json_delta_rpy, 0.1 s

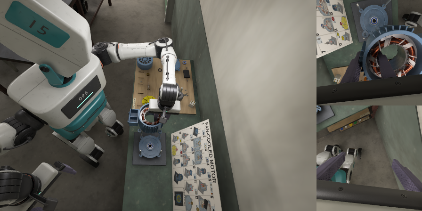R 311 -314 357, 0 0 -100, 0 -100 0, 128. L 463 144 261, -1 1 -100, -87 -50 1, 39. Base. Camera 556 -174 1019, -17 44 -88, 85 51 9

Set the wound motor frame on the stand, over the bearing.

{"left": {"position": {"x": 11.0, "y": -15.6, "z": 0.4}, "grip": 0.19}}
